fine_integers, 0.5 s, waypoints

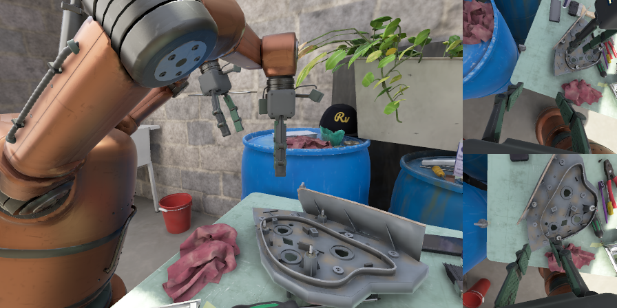R 661 -181 206, -1 -1 -100, -36 -93 1, 48. L 589 20 280, 26 -22 -94, -65 -76 0, 82. Camera 420 -703 381, 21 95 -24, 97 -23 -5
66093,-18063,20614,30829,-5659,-150,4814,58919,2011,28040,27947,-10362,4904,8196

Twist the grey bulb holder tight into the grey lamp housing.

76233,-7875,16409,30145,-8858,-8,4815,59280,1556,27908,23648,-14627,6598,8196
